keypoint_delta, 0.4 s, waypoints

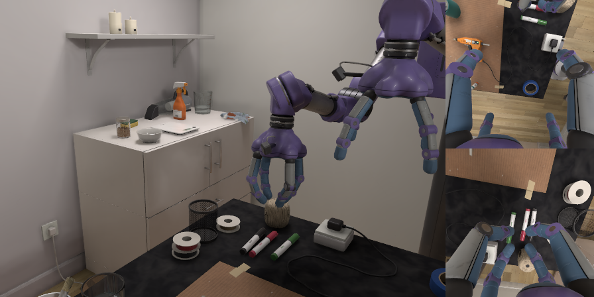R 140 401 893, -5 99 -11, -34 8 94, 40, tips 0 -30 179, 30 0 178, 0 30 178, -30 0 178. L 339 219 743, 0 100 0, -34 0 94, 195, tips 0 110 179, 110 0 179, 0 -110 179, -110 0 179. Camera 1306, 1 29 96, 100 -2 0

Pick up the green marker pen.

R521527470502505511507499522 L500500500500500500500500500
